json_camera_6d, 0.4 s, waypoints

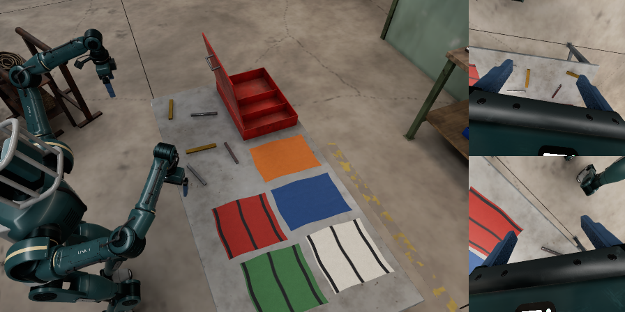R -243 128 1246, -7 67 74, -98 -18 7, 110. L -508 -293 1370, 3 62 78, -27 -75 61, 110. Base. Camera 1319, -3 -62 -78
{"right": {"position": [-0.243, 0.128, 1.246], "rotation": [-0.179, 0.724, -0.666, -0.981, -0.181, 0.068], "gripper": 0.110}, "left": {"position": [-0.508, -0.293, 1.370], "rotation": [-0.961, 0.232, -0.149, -0.275, -0.747, 0.606], "gripper": 0.110}, "base": [0.000, 0.000, 0.000]}

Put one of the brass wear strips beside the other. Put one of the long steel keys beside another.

{"right": {"position": [-0.199, 0.239, 1.304], "rotation": [0.266, 0.745, -0.612, -0.964, 0.202, -0.173], "gripper": 0.110}, "left": {"position": [-0.508, -0.294, 1.370], "rotation": [-0.961, 0.232, -0.150, -0.275, -0.747, 0.605], "gripper": 0.110}, "base": [0.000, 0.000, 0.000]}
